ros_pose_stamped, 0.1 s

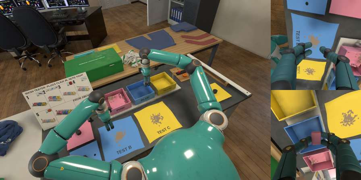R 565 -141 181, -1 0 -100, -94 35 1, 22, tips 0 -19 145, 12 20 147, -12 20 146. L 404 220 165, 0 0 -100, 100 0 0, 20, tips 0 19 145, 12 -18 147, -12 -18 146. Base. Camera -57 237 850, 64 -29 -71, -49 -86 -9
right_pose: {position: {x: 0.5645, y: -0.1409, z: 0.1809}, orientation: {x: 0.572, y: -0.821, z: -0.004, w: 0.003}}
right_gripper: {position: 0.0217}
right_thumb: {thumb_x: 0.0000, thumb_y: -0.0187, thumb_z: 0.1455}
right_index: {index_x: 0.0115, index_y: 0.0205, index_z: 0.1470}
right_middle: {middle_x: -0.0115, middle_y: 0.0198, middle_z: 0.1462}
left_pose: {position: {x: 0.4040, y: 0.2204, z: 0.1649}, orientation: {x: 0.706, y: 0.708, z: 0.002, w: 0.000}}
left_gripper: {position: 0.0199}
left_thumb: {thumb_x: 0.0000, thumb_y: 0.0189, thumb_z: 0.1454}
left_index: {index_x: 0.0115, index_y: -0.0182, index_z: 0.1466}
left_middle: {middle_x: -0.0115, middle_y: -0.0181, middle_z: 0.1462}
base: {forward: 0.0000, left: 0.0000, turn_left: 0.000}

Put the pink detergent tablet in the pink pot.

right_pose: {position: {x: 0.5646, y: -0.1408, z: 0.1810}, orientation: {x: 0.572, y: -0.821, z: -0.004, w: 0.003}}
right_gripper: {position: 0.0066}
right_thumb: {thumb_x: 0.0000, thumb_y: -0.0110, thumb_z: 0.1430}
right_index: {index_x: 0.0115, index_y: 0.0144, index_z: 0.1455}
right_middle: {middle_x: -0.0115, middle_y: 0.0131, middle_z: 0.1443}
left_pose: {position: {x: 0.4041, y: 0.2205, z: 0.1649}, orientation: {x: 0.706, y: 0.708, z: 0.002, w: 0.001}}
left_gripper: {position: 0.0202}
left_thumb: {thumb_x: 0.0000, thumb_y: 0.0196, thumb_z: 0.1456}
left_index: {index_x: 0.0115, index_y: -0.0182, index_z: 0.1468}
left_middle: {middle_x: -0.0115, middle_y: -0.0185, middle_z: 0.1461}
base: {forward: 0.0036, left: 0.0321, turn_left: -0.017}
